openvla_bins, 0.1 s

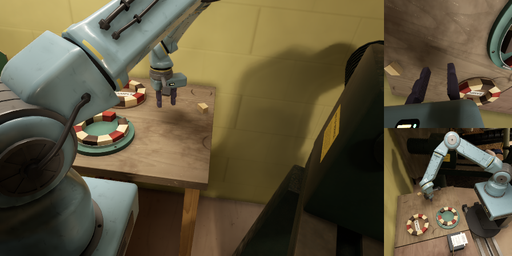R -97 -78 861, -6 83 55, -89 20 -41, 35. Camera 513, 8 -81 -58

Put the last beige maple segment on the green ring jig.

145 123 137 129 127 129 125
